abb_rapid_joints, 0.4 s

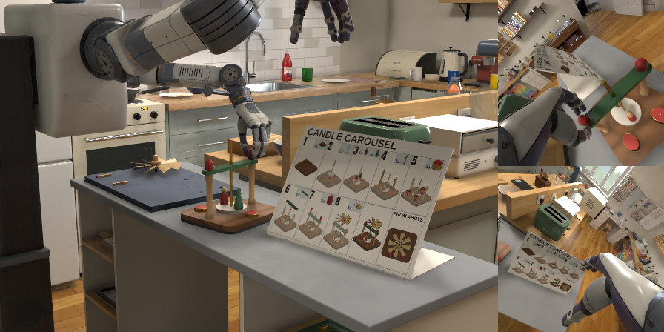R joints 23 101 13 119 99 -84 31, 409 -395 506, 0 0 -100, 100 0 0, 96, tips 15 -12 123, 21 106 124, 4 106 125, -13 107 122, -28 104 102. L joints 71 28 -80 79 101 -60 -48, 571 34 172, 0 0 -100, 0 100 0, 33, tips 15 -22 124, 23 -71 125, 6 -71 126, -10 -40 66, -21 -39 59. Torso joints 842. Base. Camera -543 -1424 563, 59 78 -23, 80 -60 0
T_ROB_R: MoveAbsJ [23.0,101.3,13.3,119.0,99.1,-83.9,31.1], vmax, fine, tool0;
T_ROB_R: g_MoveTo 96.0;
T_ROB_R: Set_thumb [14.9,-12.0,123.1];
T_ROB_R: Set_index [21.1,105.6,124.2];
T_ROB_R: Set_middle [3.9,106.3,125.3];
T_ROB_R: Set_ring [-12.5,106.7,121.6];
T_ROB_R: Set_little [-28.1,104.3,102.2];
T_ROB_L: MoveAbsJ [71.3,28.5,-80.3,79.0,100.5,-60.3,-48.0], vmax, fine, tool0;
T_ROB_L: g_MoveTo 33.2;
T_ROB_L: Set_thumb [14.9,-22.5,124.5];
T_ROB_L: Set_index [23.4,-70.6,125.4];
T_ROB_L: Set_middle [6.2,-70.8,125.7];
T_ROB_L: Set_ring [-9.9,-40.2,65.9];
T_ROB_L: Set_little [-21.2,-38.7,58.5];
Set_torso [842.0];
Set_base [0.0,0.0,0.0];

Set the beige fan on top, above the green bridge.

T_ROB_R: MoveAbsJ [22.9,101.4,13.4,118.9,99.3,-83.8,31.1], vmax, fine, tool0;
T_ROB_L: MoveAbsJ [74.0,29.7,-81.0,80.6,102.2,-61.0,-46.6], vmax, fine, tool0;
T_ROB_L: g_MoveTo 33.1;
T_ROB_L: Set_thumb [15.0,-22.2,124.5];
T_ROB_L: Set_middle [6.4,-71.3,125.7];
T_ROB_L: Set_ring [-9.9,-40.2,66.0];
T_ROB_L: Set_little [-21.4,-38.8,59.7];
Set_base [0.0,0.1,0.0];
